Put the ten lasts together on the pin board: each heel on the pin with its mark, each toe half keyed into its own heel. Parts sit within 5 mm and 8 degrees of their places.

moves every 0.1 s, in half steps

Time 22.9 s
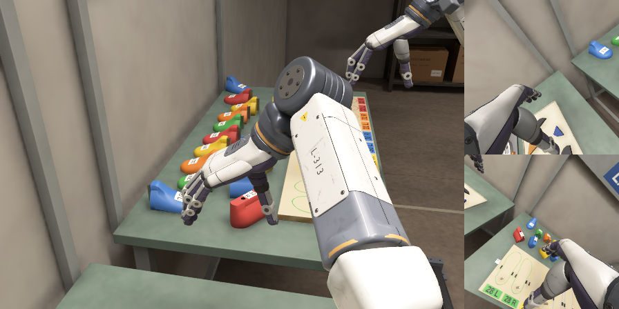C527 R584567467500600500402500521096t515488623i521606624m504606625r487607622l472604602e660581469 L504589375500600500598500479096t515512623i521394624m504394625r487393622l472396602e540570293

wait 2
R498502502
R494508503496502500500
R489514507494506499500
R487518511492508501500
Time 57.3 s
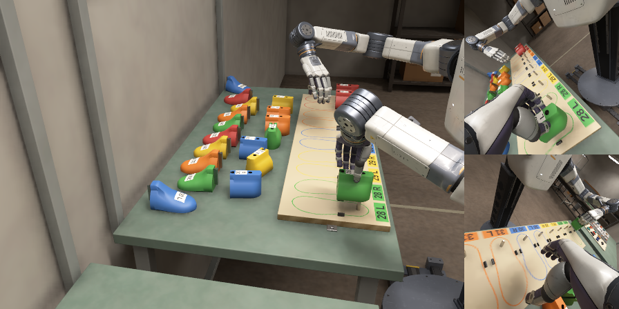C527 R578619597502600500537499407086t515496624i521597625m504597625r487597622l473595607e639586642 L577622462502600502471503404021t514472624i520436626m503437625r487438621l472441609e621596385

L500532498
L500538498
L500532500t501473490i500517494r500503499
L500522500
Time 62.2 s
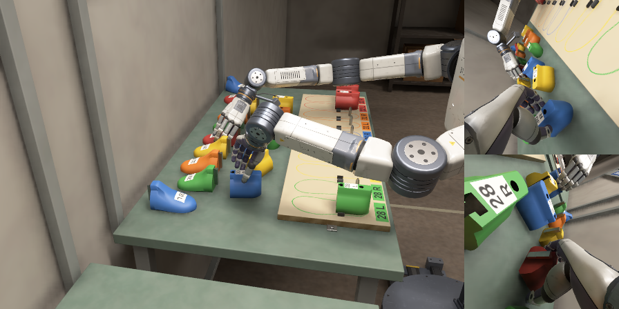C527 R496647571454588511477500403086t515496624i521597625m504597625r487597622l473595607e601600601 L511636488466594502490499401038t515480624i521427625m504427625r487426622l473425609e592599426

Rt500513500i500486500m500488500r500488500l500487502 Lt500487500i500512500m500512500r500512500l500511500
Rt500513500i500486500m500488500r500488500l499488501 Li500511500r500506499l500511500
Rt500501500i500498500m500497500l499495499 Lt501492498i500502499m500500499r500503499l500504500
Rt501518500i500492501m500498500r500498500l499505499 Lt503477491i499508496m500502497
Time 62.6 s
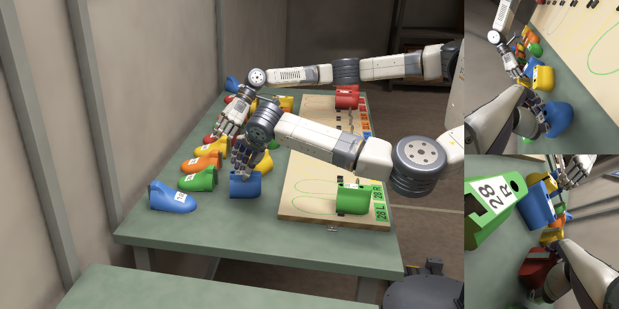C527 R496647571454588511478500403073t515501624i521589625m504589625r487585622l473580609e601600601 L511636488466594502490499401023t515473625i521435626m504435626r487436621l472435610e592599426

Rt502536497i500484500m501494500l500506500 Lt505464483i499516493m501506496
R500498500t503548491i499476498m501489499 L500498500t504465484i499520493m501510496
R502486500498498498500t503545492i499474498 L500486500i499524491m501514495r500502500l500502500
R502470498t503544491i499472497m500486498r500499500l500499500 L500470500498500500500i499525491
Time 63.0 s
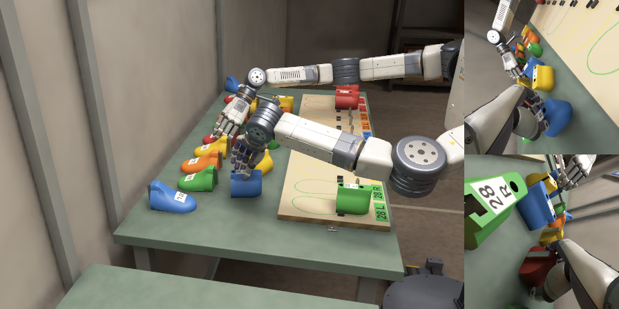C527 R496646571454588511478500402070t515506625i521590625m504591626r487584622l472586609e601599601 L511635488466594502490498401021t516468623i520432625m504432625r487436621l472434610e592598426

R500438498m500485498e497466510 L502440500
R502414498e499454514 L504414500t503466484
R502400500 L504400500
R502406498 L502406500
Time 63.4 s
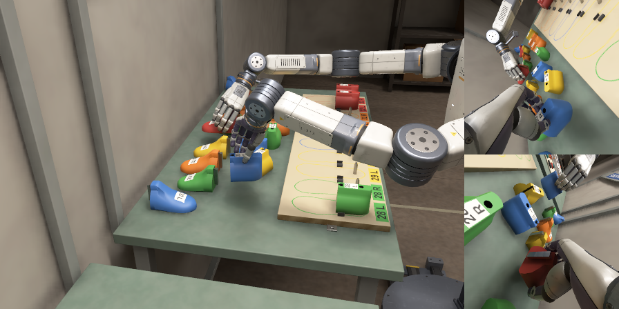C527 R496631571454588510478500402070t515506625i521590625m504591626r487584622l472585609e600591603 L511620488466594501490498401020t516468623i519432625m504433625r487437621l472436610e591591427

R500428500 L500430500
R500454500 L500454500
R500478500 L502478500
R500490500 L502490500
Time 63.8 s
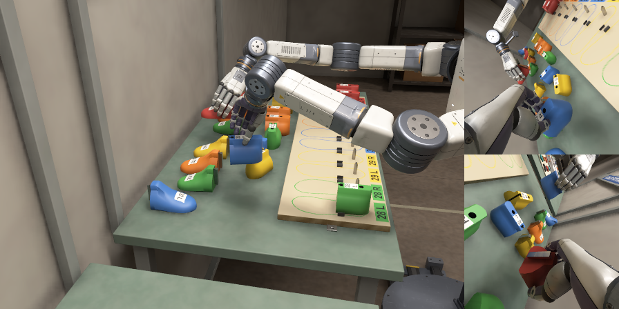C527 R496621571455589510478500402070t515506625i521590625m504591626r487584622l472585609e600586603 L511610488466594501490498401020t516468623i519432625m504433625r487437621l472436610e590586428

R502498500 Lt502466484r501501500
hold
Lr501505498
B500499497
B499495486
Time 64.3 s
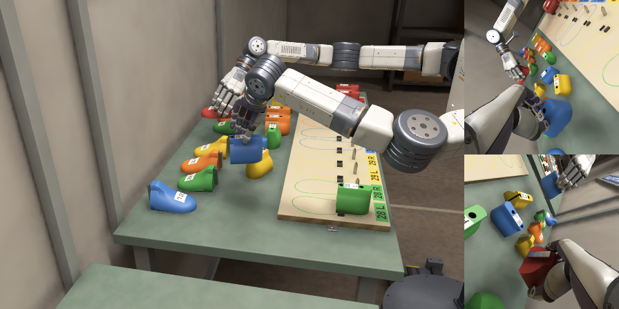C527 R496621572455589510478500402070t515506625i521590625m504591626r487584622l472585609e600586603 L511610489466594501489498401020t516468623i519432625m504434625r488438621l472436610e590586428

B498490472
B498485457
B497481445
Lt501466484i501524492r500503499 B497477434
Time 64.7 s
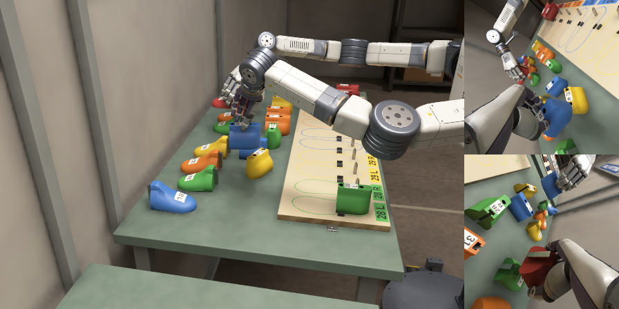C527 R506621599456589516467500406070t515506625i521590625m504591626r487584622l472585609e613586619 L511610515467594506478498403020t516469623i519432625m504434625r488438621l472436610e583586446

B499475429
B500474426
B501474427
B503475429
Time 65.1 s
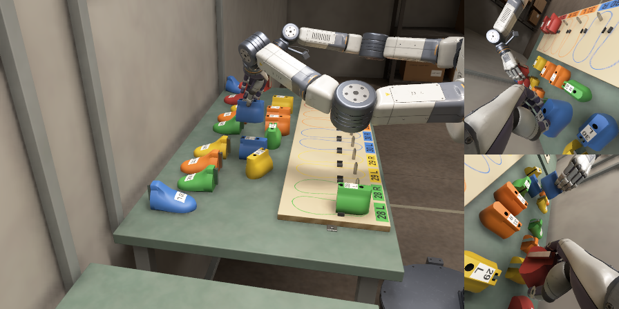C527 R531621648460589524447500415070t515506625i521590625m504591626r487584622l472585609e640587644 L518610565469594512458498410021t516469624i520433625m504434625r488438621l472436610e573586482

B504479437
B503482446
B503487459
B503492474
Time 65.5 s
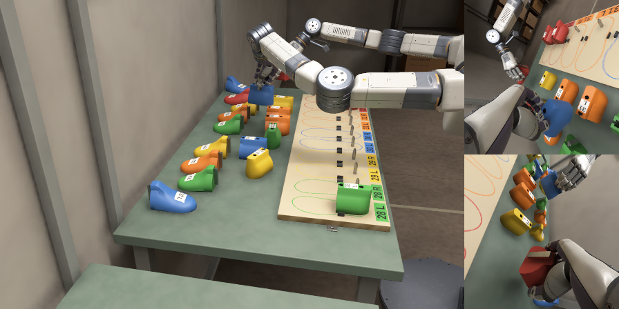C527 R555621681464589530434499424070t515506625i521590625m504591626r487584622l472585609e661587659 L529610601471594517443497418021t516469624i520433625m504434625r488438621l472436610e569586510

B501496488
hold
hold
hold
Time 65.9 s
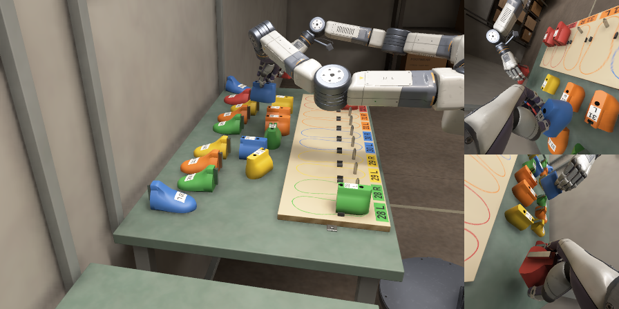C527 R558621684465589531433500426070t515506625i521590625m504591626r487584622l472585609e664587661 L530610605471594518442498419021t516469624i520433625m504434625r488438621l472436610e569586514

Rt504543491 Lt500466484
hold
hold
hold
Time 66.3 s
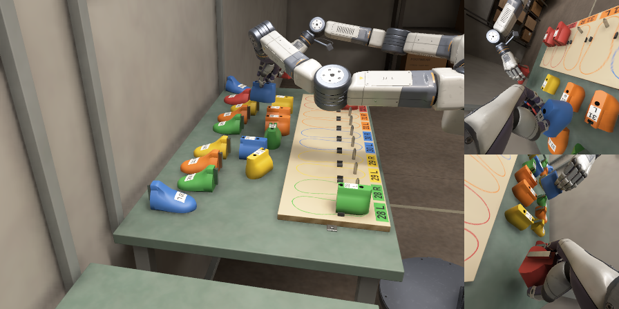C527 R558621685465589531433500426070t516506625i521590625m504590626r487584622l472585609e664586661 L530610605471594518442498419021t515469623i520433625m504433625r488438621l472436610e569586514

hold
R508496497500498500500 L515498494500498500500
R517496494500494500500 L532498485500496500500
R529496489500490500500 L555496472500492500500
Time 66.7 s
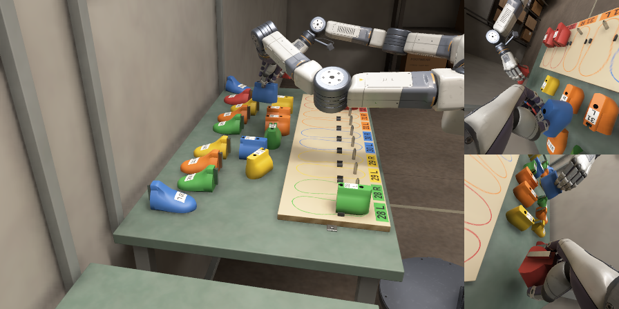C527 R560621684465589531434500425070t516506625i521590625m504590626r487584622l472585609e666587662 L533610604471594518443498418021t515469623i520433625m504433625r487438621l472436610e569587511

R540496482500484500500 L576494462500488500500
R553496477500480500500 L591496457500486500500
R563496477500476500500 L599498454500486500500e496510423
R567498475500474500500 L601498455500486500500e499506432
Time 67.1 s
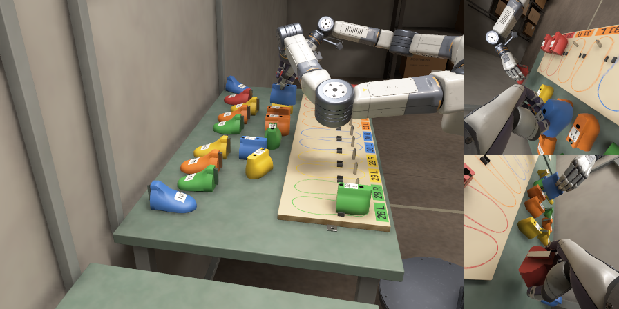C527 R570620680461588526445500417070t516506625i521590625m504590626r487584622l472585609e675590667 L550609596469594515451497413021t515469623i520433625m504433625r487438621l472436610e568591495

R571498473500472500500t501543491m501486498 L604498453500486498500e501500436
R571498471500470500500 L604498453500484498500
R571498471500470500500e559506516 L604498451500484498500
R569500471500472500500e555502514 L602498453500486500500
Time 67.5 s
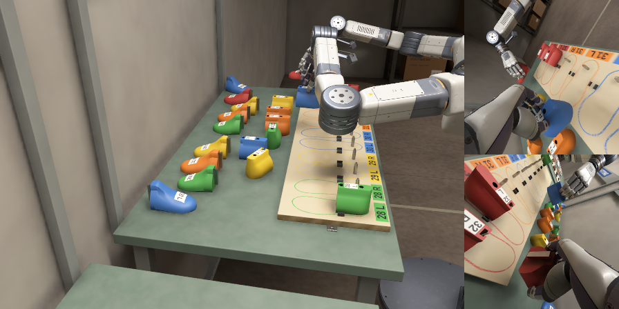C527 R584620675456588518463500407070t516506625i522590625m504591626r487584622l472585609e688592671 L571609587468594512461498408021t515469623i520433625m504433625r487438621l472436610e568590484

R571504473500472500500e553506512 L604502453500486500500
R565510475498478500500e555510508 L601506455500486498500
R555514478498486500500 L599512456500486498500
R534522486 L585528461500488500500
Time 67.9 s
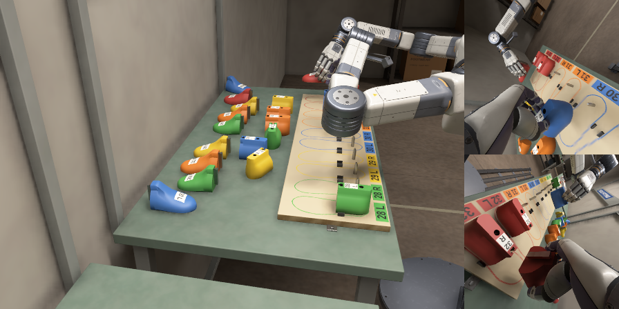C527 R597622669454588511478500403070t516506625i522590625m504591626r487584622l472585609e699593674 L592611578467594509470498405021t515469623i520433625m504433625r487438621l472436610e569589479

R515526494 L568544469
R502522498 L536546482498498498500
R500512502 L513540493
L500522500
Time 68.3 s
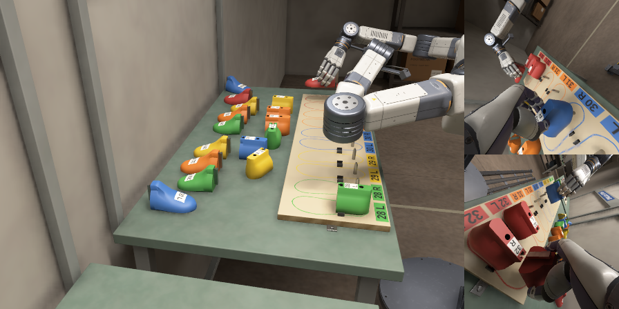C527 R599627669454588510478500402070t516506625i522590625m504591626r487584622l472585609e701595674 L601620574467594507473498404021t515469623i520433625m504433625r487438621l472436610e570594478

hold
hold
R500498498
hold
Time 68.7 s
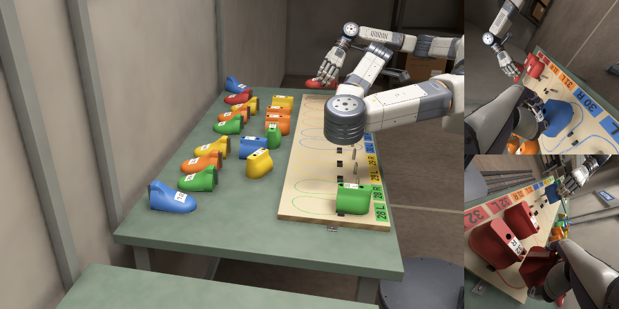C527 R599627669454588510478500402070t516506625i522590625m504591626r487584622l472585609e701595674 L601621574467594507473498404021t515469623i520433625m504433625r487438621l472436610e570594478

hold
R508502499502498502500 L500504496506500501500
R514504498503498506500 L501512494510500501500
R512506497 L501522494
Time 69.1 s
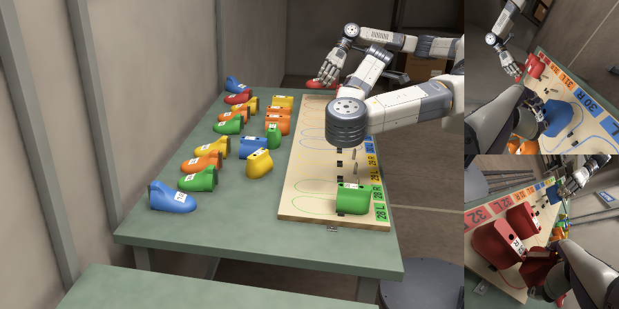C527 R600628669453587511479501402070t516506625i522590625m504591626r487584622l472585609e703596674 L601622573466594510473501404021t515469623i520433625m504433625r487438621l472436610e571596475

R504506498502500502500 L500528498
R500508500 L500536500
R500510500 L500538500
R500510500 L500526498
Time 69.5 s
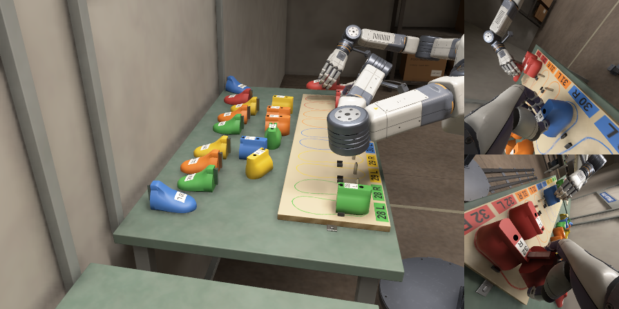C527 R600630669452587511479501402070t515506625i522590625m504591626r487584622l472585609e704597674 L601629573466594511473502404021t514469623i520433625m504433625r487437621l472436610e572600473

R500508500 L500516498
R500504498 Lt502467484i500523491m500513495r500505498
hold
hold
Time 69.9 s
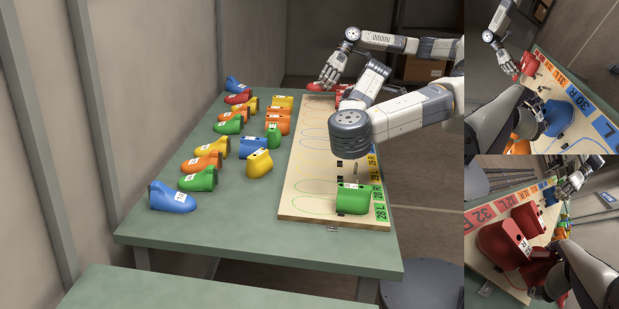C527 R600631669452587511479501402070t515506625i522590625m504591626r487584622l472585609e704597674 L601631573466594511473502404021t515469623i521433625m504434625r487438621l472436610e572601473

hold
Lt503466484i499521492
hold
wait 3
R500514500
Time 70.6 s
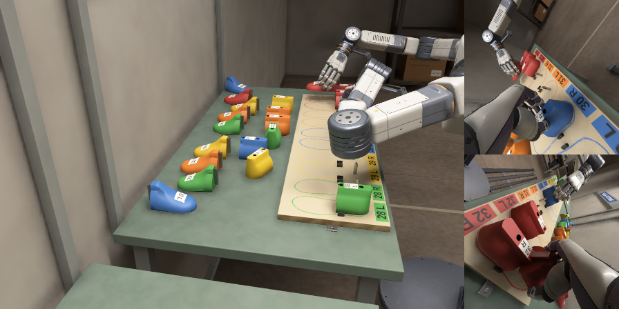C527 R600631669452587511479501402070t515506625i522590625m504591626r487584622l472585609e704597674 L601631573466594511473502404021t515469623i522433625m504434625r487438621l472436610e572601473

R500532500
R500544498500500502500
R502544498
R502534498
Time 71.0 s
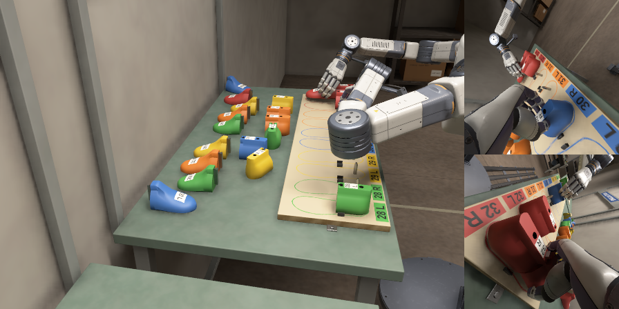C527 R600640668451586511479501402070t515506625i522590625m504591626r487584622l472585609e705601673 L601631573466594511473502404021t515469624i522434625m504434625r487438621l472436610e572601473

R500520500
Rt503543491e498496502
hold
hold
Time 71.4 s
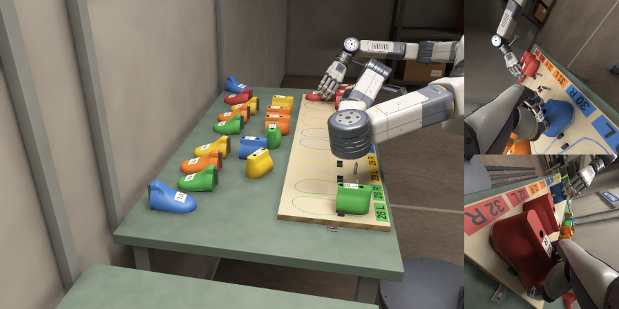C527 R600642668451586511479501402070t516506625i522590625m504591626r487584622l472585609e705601673 L601631573466594511473502404021t515469623i522434625m504434625r487438621l472436610e572601473

R502498498
hold
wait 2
R500498500t502533495i499479499m500489499 Lt501473490i499516495m500509497r500503499
R500494500t500511500i499493500m500496500 L502494500t500491498i500506499m500503499r500501500
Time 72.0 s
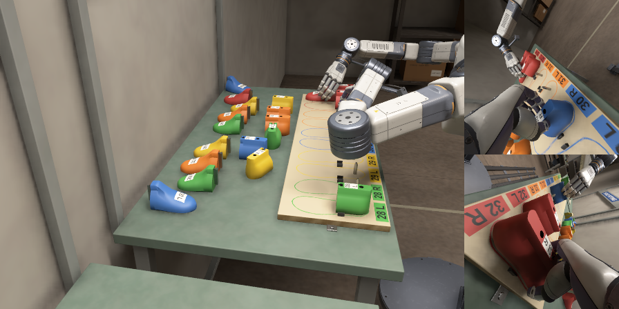C527 R600642668451586511479501402070t516506625i522590625m504591626r487584622l472585609e705601673 L601631573466594511473502404021t515470624i522433625m504434625r487438621l472436610e572601473

R500484500t500499500i500501500m500501500r500501500l500501500 L502476500t500501500i500499500m500499500r500499500l500499500
R500472498t500497500i500503500m500503500r500504500l501500501 L496458500t500503500i500497500m500497500r500496500l500496500
R502458498t499496500i500505500m500505500r500506500l500505499 L469448507t500504500i500495500m500495500r500494500l500494500
R500450498t499494500i500503500m500503500r500510500l500509497 L438450515500498502500t500518500i500483500m500484500r500485501l500482500
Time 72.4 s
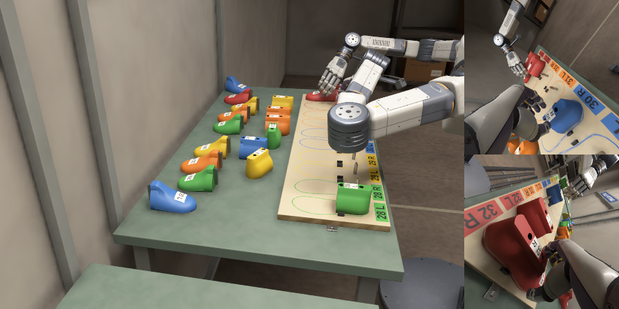C527 R600637668451586511479501402076t516502625i522594625m504594626r487587622l473587610e705599673 L599624574466593511473502404028t515473624i522430625m504430625r487434621l472432610e571598474

R490442497t499497500i499500500 L413466521t500528500i500473500m500474500r500477501l500477499
R479438492m500499500 L399482525502498502500i499480500m500480500r501480501l500480498
R466446482500500496500 L395494525502498504500t500513500r501484500l501490498
R452454475499502494500e444472498 L393498525r500491499l501494498
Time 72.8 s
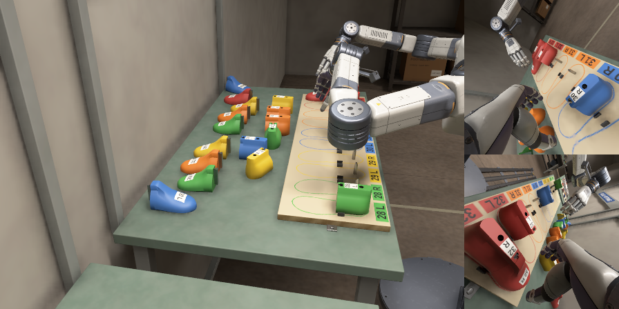C527 R596624666452587511479501402080t515499625i521594625m504594626r487595622l472595607e700596674 L577619579464593511474502403080t515500624i521406626m503406626r488408622l472407608e571595473

R441466470499502492500e434476493 L395500525502498504500e499494512
R437476469499502492500 L395500527502496504500l500497499e496496518
R435486467499502492500 L397500527501496506500e494494521
R433494467499504494500 L395500527
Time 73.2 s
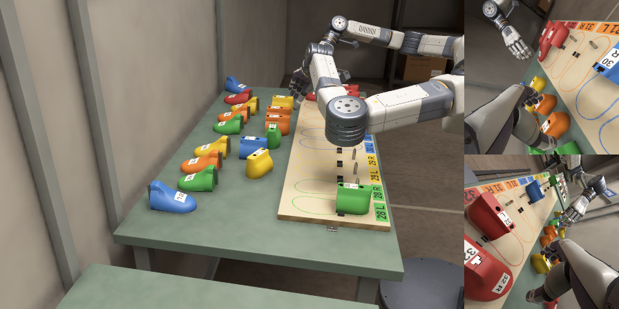C527 R583619659458590511477502403080t515499625i521594625m504594626r487595622l472595606e686592671 L555619584461592511476501403080t515501625i521406626m503406626r487405621l473404607e570594476

R431496466499504494500 L395500527501498506500
R433498467499504494500 L397500525501498506500
R433500467499502492500 L395500525499498506500
R435504467499502492500 L397500525500498504500
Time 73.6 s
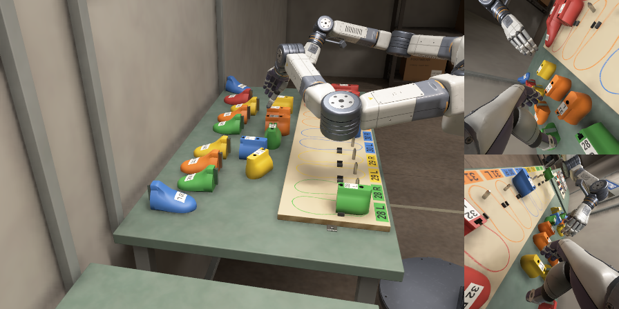C527 R569619652463592511475502403080t515499625i521594625m504594626r487595622l472595606e671590665 L533619588459590510477500403080t515501625i521406626m503406626r487405621l473404607e569594484

R433506467499502494500e428482458 L397500527502498504500
R435510467499504494500 L397502525501496506500
R439518469 L397508525501496506500
R447526472500502496500 L401516526
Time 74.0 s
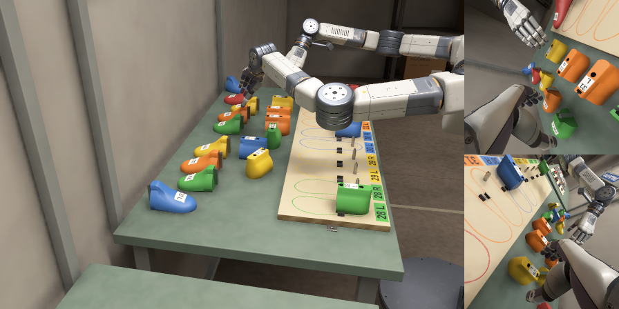C527 R558621645467594511474502404080t515499625i521594625m504594626r487595622l472595606e656587655 L514620593456589510479501402080t515501625i521406626m503406626r487405621l473404607e568593497

R462534482 L413532523502498504500
R477536489 L430546519
R492530497 L461548510
R498520500 L485540504
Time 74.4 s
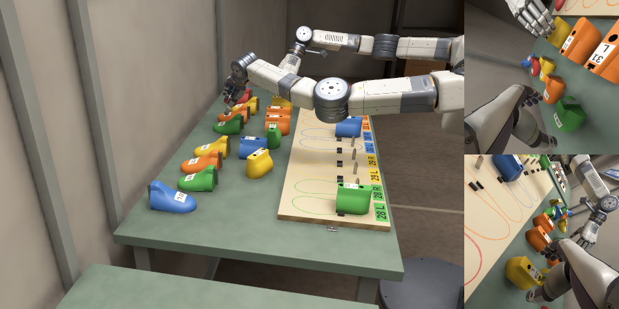C527 R552629643468594511473503404080t515499625i521594625m504594626r487595622l472595606e650589649 L499629596455589510480501402080t515501625i521406626m503406626r487405621l473404607e569593511

L498522500500500502500
R500504498
L500500500
hold
hold
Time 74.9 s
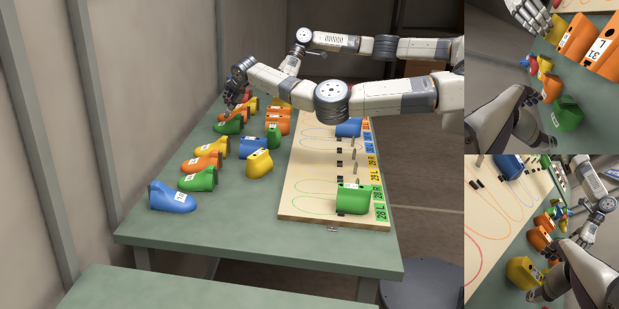C527 R552630643468594512473503404080t515499625i521594625m504594626r487595622l472595606e650590649 L499631596454588510480500402080t515501625i521406626m503406626r487405621l473404607e570595511

hold
R502510502t500504500i500494500m500495500r500494500l500488503 L500528502
R502520502498500500500t500510500i500488500m500489500r500488500l500480503 L500556502500498500500
R502528502t500510500i500488500m500489500r500488500 L500572502e506526503
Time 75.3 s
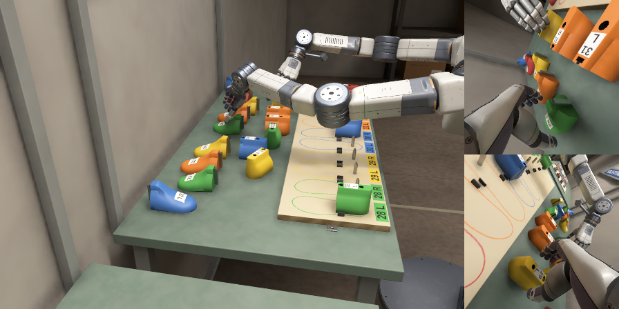C527 R553632643468594511473502404070t515503625i521588625m504589626r487589622l472584609e650591649 L499636596454588510480500402080t515501625i521406626m503406626r487405621l473404607e570597512

R500526502t500509499i500488500m500488499r500488500l500495500 L498566500
R500518500t500509499i500490500m500488499r500489500l500498500 L498548498
R500510500t500510500i500495500m500495500r500495500 L500528498
Rt500504500i500496500m500496500r500496500 L500512500
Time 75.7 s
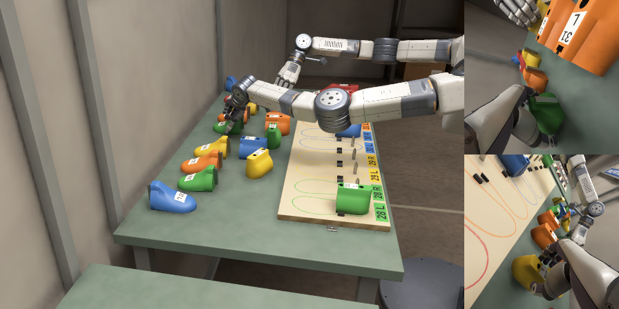C527 R553636643468594511473502404043t515517624i521575625m504575625r487575622l472576610e650593649 L499647596454588509481500402080t515501625i521406626m503406626r487405621l473404607e571601512

Rt500503500
Rt499500500i500499500m500499500
Rt500510498i500495499m500497499
Rt500503500i501500500m500499500
Rt501509499i500495500m500497500r500494500l500494500 Lt500489500i500511500m501511500r500513500l500510503
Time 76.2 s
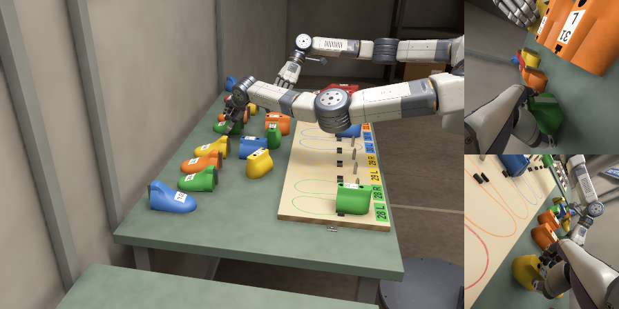C527 R553636643468594511473502404033t515523623i521571625m504572625r487573622l472576610e650593649 L499647596454588509481500402080t515501625i521406626m503406626r487405621l473404607e571602512

Rt500507501i500491501m500491501r500489500l500490500 Ll500511503
Rt500508500i500492500r500492500l500492500 Lt500490500i500510500m500512500r500512500l500512501
Rt501512497i500494498m500498499r500498500l500498500 Lt501494500i500501500m500501499r500501500l499500499
Rt503527489i499488495m500498497 Lt501476499i500509500m500504499
